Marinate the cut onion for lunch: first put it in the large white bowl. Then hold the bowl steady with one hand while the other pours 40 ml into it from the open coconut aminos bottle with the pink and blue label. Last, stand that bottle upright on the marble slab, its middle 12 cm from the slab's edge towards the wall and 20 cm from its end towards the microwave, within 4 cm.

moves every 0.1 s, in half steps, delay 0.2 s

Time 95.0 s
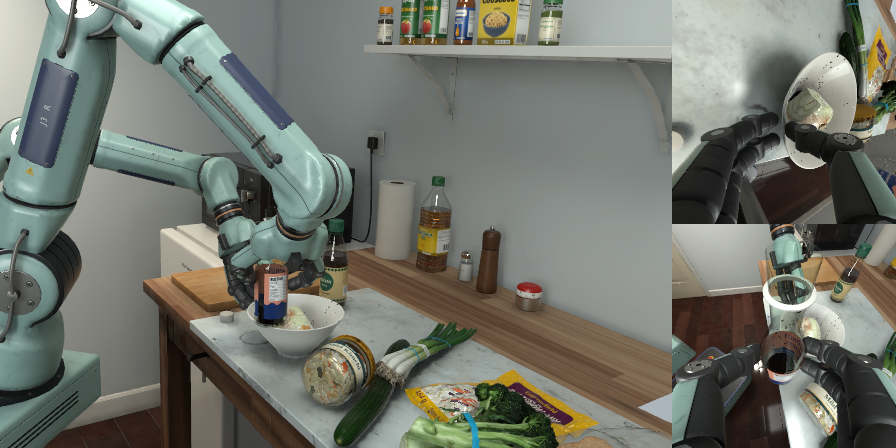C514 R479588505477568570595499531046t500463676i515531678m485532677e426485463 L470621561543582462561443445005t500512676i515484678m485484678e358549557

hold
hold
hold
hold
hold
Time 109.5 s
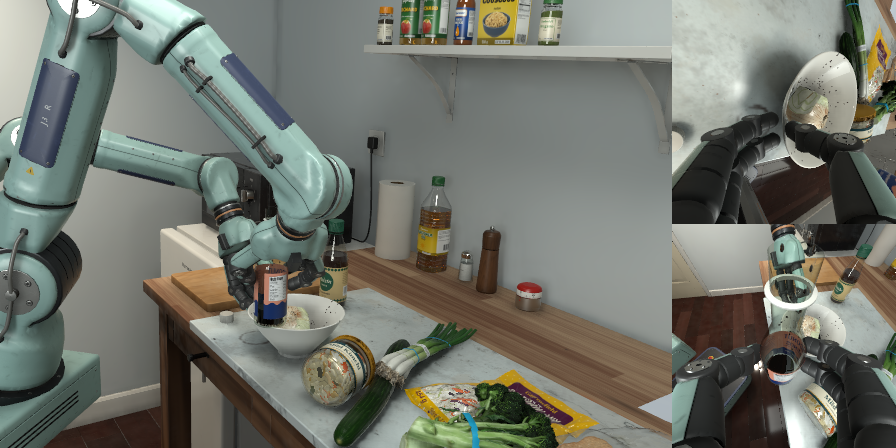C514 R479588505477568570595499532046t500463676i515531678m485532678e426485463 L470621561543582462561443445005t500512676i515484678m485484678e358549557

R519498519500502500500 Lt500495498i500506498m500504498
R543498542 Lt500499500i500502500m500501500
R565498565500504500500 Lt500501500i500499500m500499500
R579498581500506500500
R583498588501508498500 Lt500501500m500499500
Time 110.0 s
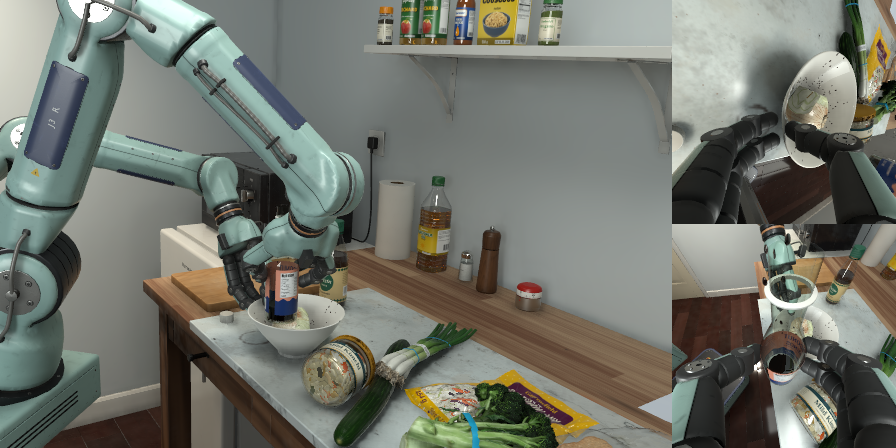C514 R487588513478568570595500530046t500463676i515531678m485532678e432487464 L470621561543582462561443445007t500513676i515483679m485483678e358548557

R581502592501508498500 Lt500501500i500499500
R578504597503508499500 Lt500504500i500497500m500497500
R574508600503508499500e560534522 L497496501t500510500i500493499m500493499
R570512601501508498500 L489480509t500513500i500490499m500490499
R566516602501510498500 L479460518t500511500m500491500
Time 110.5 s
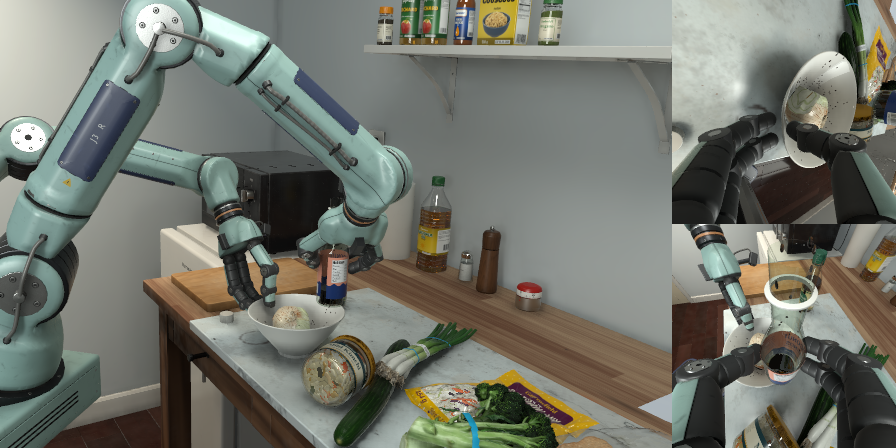C514 R509590539481567572597500525046t500463676i515531678m485532678e448496471 L470620561543582462561443445015t500517676i515479678m485479678e358548557

R555522609501508498500 L473446525t500507500i500496500m500495500
R548528610501508498500 L470436526m500499500
R544534611501508498500 L469420525i500501500m500501500e474468508
R538536609501508498500 L468406525
R533542599501508496500 L473412525
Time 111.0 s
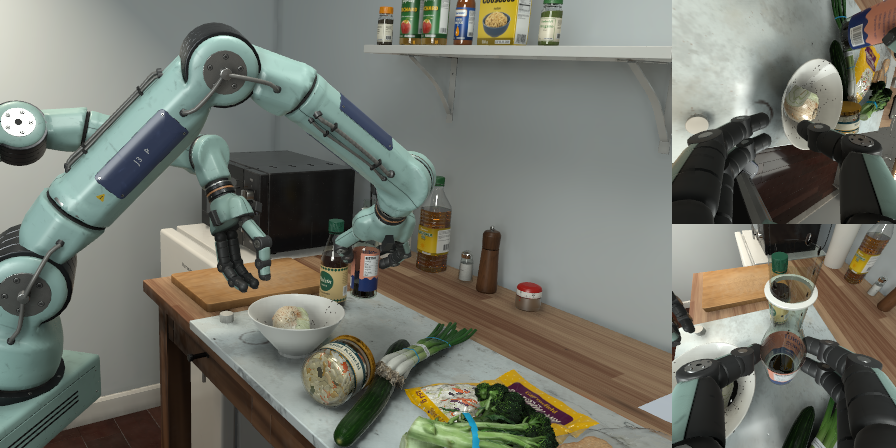C514 R524597567486568572598500519046t500463676i515531678m485532678e463508482 L463605567543582462561443445034t500529677i515472678m485472678e352540559

R529548585 L479428518
R520560553501506498500 L486454510
R510566527 L492472506
R504558508 L496488501
R500544500
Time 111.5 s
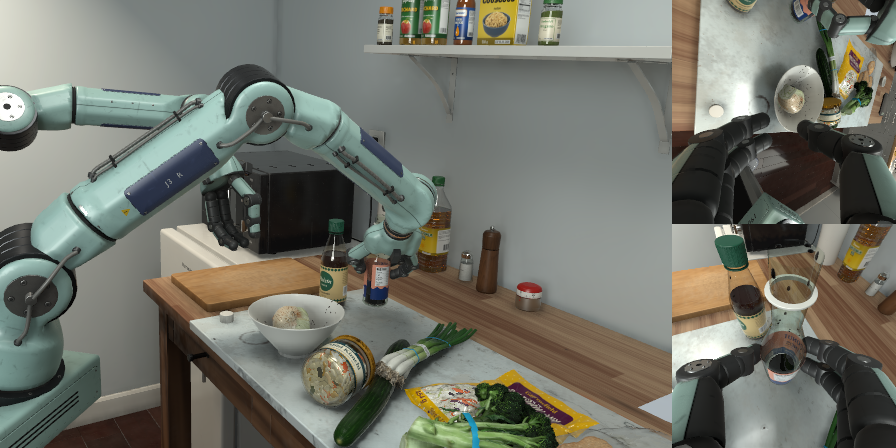C514 R530612586489568573599500515046t500463676i515531678m485532678e473521493 L458589572543582462561443445033t500529677i515472678m485473678e349535558

R499530497
R499520497
R499510497
hold
hold
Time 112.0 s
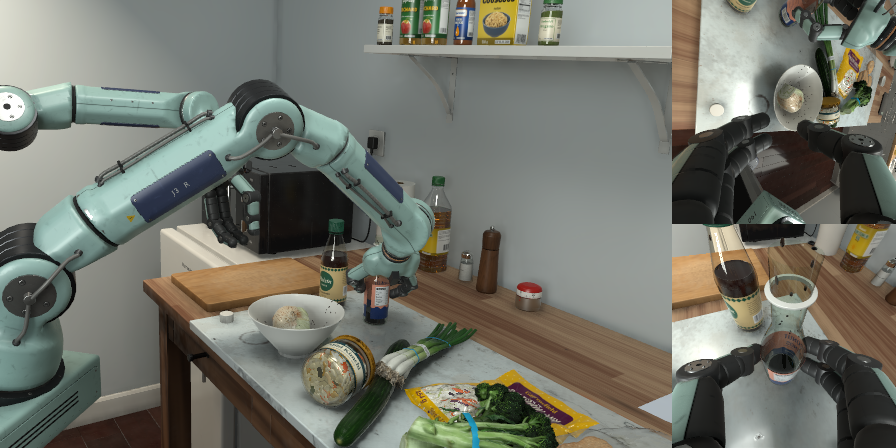C514 R530620586490567573599499514046t500463676i515531678m485532678e475524494 L458588572543582462561443445033t500529677i515472678m485473678e349535558

Rt500513497i500490497m500489497
Rt500505499i500496499m500495499
Rt500499500i500501500m500501500
hold
R499500502i500501500m500501500
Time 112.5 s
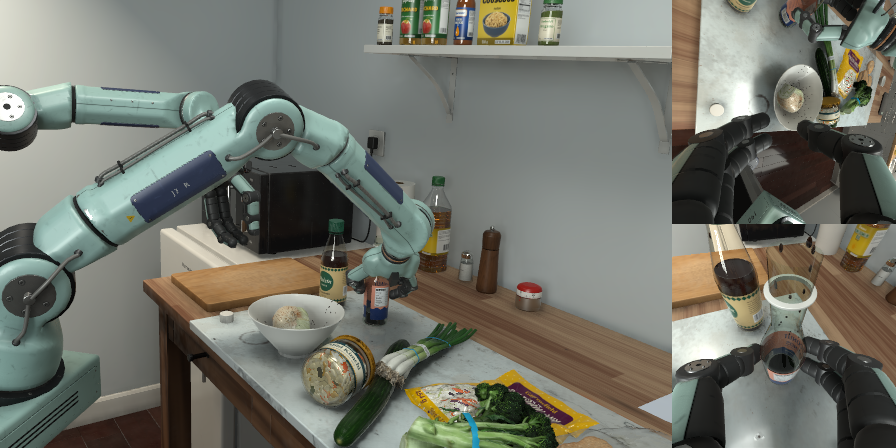C514 R530620586490568573599499514048t500462676i515532678m485533678e475524494 L458588571543582462561443445033t500529677i515472678m485473678e349535558

Rt500499500i500501500m500501500
Rt500498500i500502500m500502500
Rt500494500i500507500m500508500
Rt500491500i500511500m500510500
Rt500494500
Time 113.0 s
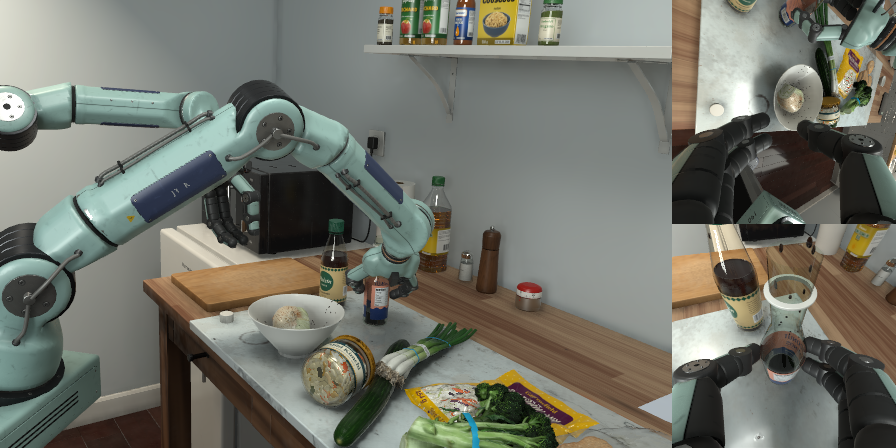C514 R530620586490568573599499514054t500459676i515535678m485536678e475524494 L458588571543582462561443445033t500529677i515472678m485473678e349535558

Rt500498500
hold
R499498497
R501486484
R505468466
